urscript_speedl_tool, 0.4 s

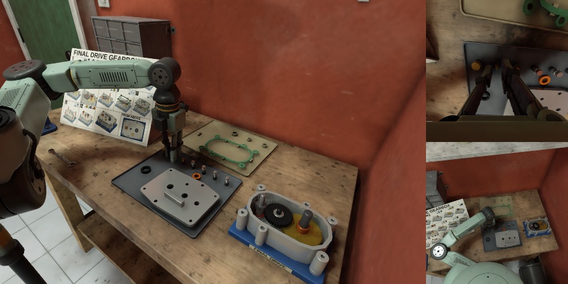R -115 398 555, 0 100 0, 87 0 -49, 18. Base. Camera 432, 2 54 84, 100 -4 0

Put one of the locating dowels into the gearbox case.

speedl(in_tool([0.000, 0.000, 0.001, 0.01, -0.02, 0.00]), a=5)
rq_move(254)
set_base([0.000, 0.000, 0.000])
